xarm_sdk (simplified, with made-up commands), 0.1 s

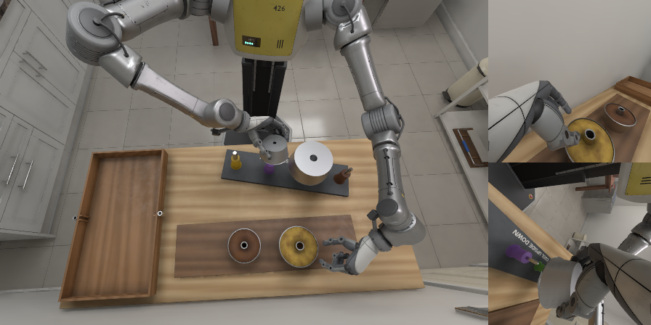R 499 85 242, 48 65 -58, -87 41 -26, 80, tips 11 5 134, 26 104 135, 6 100 135, -11 96 131. L 807 282 174, -8 -65 -75, -98 19 -6, 24, tips 14 -23 134, 16 -79 135, 7 -46 80, -11 -44 71. Base. Camera 852 42 937, -38 -7 -92, -15 99 -1
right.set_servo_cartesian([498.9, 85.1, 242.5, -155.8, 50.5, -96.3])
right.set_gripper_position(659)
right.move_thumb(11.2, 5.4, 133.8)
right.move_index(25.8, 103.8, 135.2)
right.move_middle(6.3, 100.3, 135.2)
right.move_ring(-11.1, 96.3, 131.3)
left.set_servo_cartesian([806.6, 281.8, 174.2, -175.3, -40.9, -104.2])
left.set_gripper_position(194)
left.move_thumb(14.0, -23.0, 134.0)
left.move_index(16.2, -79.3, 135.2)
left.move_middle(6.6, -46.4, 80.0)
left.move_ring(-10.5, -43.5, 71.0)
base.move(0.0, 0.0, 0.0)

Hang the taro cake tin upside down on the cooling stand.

right.set_servo_cartesian([496.2, 86.6, 222.1, -173.5, 46.8, -111.0])
right.set_gripper_position(537)
right.move_thumb(12.7, 42.5, 128.8)
right.move_index(23.7, 78.9, 135.4)
right.move_middle(6.2, 87.3, 134.2)
right.move_ring(-11.2, 96.9, 131.3)
left.set_servo_cartesian([805.6, 273.4, 148.4, -178.3, -43.4, -105.9])
left.set_gripper_position(195)
left.move_thumb(13.7, -23.2, 134.0)
left.move_index(16.0, -78.9, 135.2)
left.move_middle(6.5, -46.6, 80.3)
left.move_ring(-10.5, -43.8, 70.3)
base.move(0.1, -0.1, 0.0)
